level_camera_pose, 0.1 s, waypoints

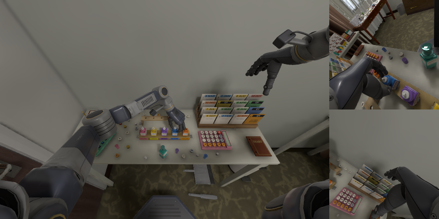R 341 261 370, 0 100 0, 0 0 100, 96, tips 15 -12 123, 21 106 124, 4 106 125, -13 107 122, -28 104 102. L 61 597 388, -1 100 0, -83 -1 55, 33, tips 15 -23 125, 24 -71 126, 6 -71 125, -10 -40 65, -22 -40 58. Base. Head 0 48. Camera 694, 0 74 67, 100 0 0
R585565343500600500500500600096t500500500i500500500m500500500r500500500l500500500 L515649347499600500417499555033t500500500i500500500m500500500r500500500l500500500 B500500500 E500500

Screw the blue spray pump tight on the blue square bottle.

L515649347500600500400500497033m500501500r500499501 E495500
